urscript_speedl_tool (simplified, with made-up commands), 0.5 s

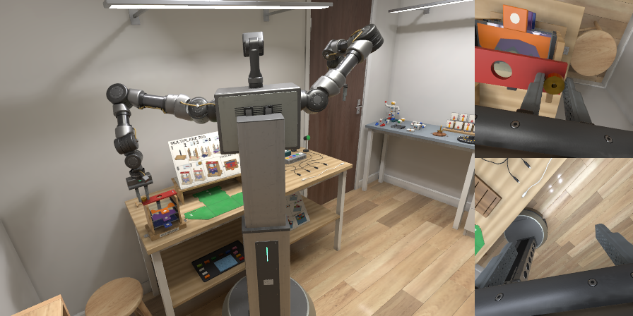R 539 307 1565, 0 100 0, 100 0 -1, 110. L -508 629 1129, 0 100 1, -87 0 -49, 27. Base. Camera 840, -3 37 93, 100 8 0

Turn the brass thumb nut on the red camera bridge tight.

right: speedl(in_tool([0.000, 0.000, 0.000, 0.00, 0.00, 0.00]), a=5)
right: rq_move(0)
left: speedl(in_tool([-0.001, 0.000, 0.000, 0.01, 0.01, 2.24]), a=5)
left: rq_move(206)
set_base([0.000, 0.000, 0.000])
